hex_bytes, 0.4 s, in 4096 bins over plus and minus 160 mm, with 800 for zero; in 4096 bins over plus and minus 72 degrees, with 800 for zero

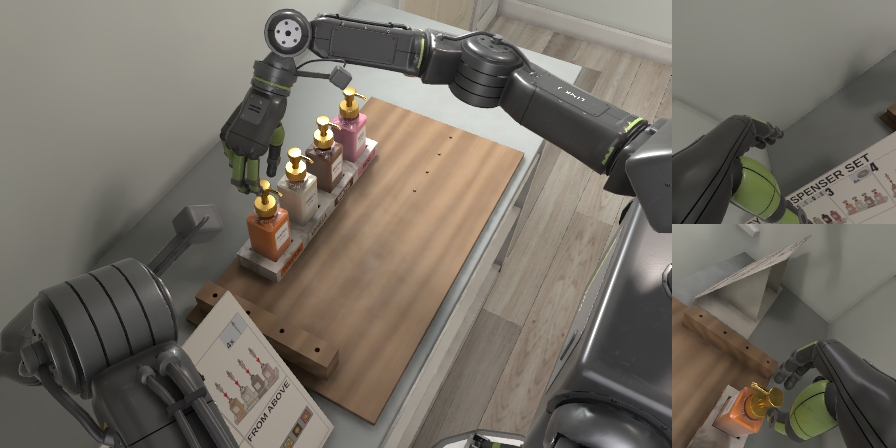R -119 708 658, -3 100 -5, -51 -6 -86, 29, tips 15 25 124, 23 68 125, 6 69 125, -10 40 64, -21 39 59. L -216 509 243, 0 100 0, 86 0 -51, 96, tips 15 12 123, 21 -106 124, 4 -106 125, -13 -107 122, -28 -104 102. Base. Camera 920, -1 78 63, 100 1 0

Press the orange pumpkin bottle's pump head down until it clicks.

7C87E87928517FF802D578018238008007CE8008007CE8008008008008008008007FB801801800800800000800800800800800800800800800800800800800800800800800800
